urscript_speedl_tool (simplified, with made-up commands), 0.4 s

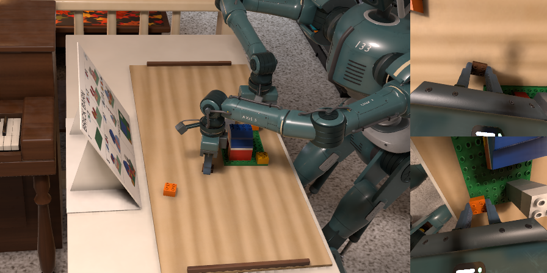R 251 1152 1666, -1 100 -1, -99 -1 -11, 30. L 112 1168 1458, 1 100 0, 9 0 100, 31. Base. Camera 1189, 5 59 81, 100 -9 0

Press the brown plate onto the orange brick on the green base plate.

right: speedl(in_tool([-0.002, 0.002, 0.042, 0.00, 0.00, 0.00]), a=5)
right: rq_move(255)
left: speedl(in_tool([0.000, 0.000, 0.000, 0.00, 0.00, 0.00]), a=5)
left: rq_move(254)
set_base([0.000, 0.000, 0.000])
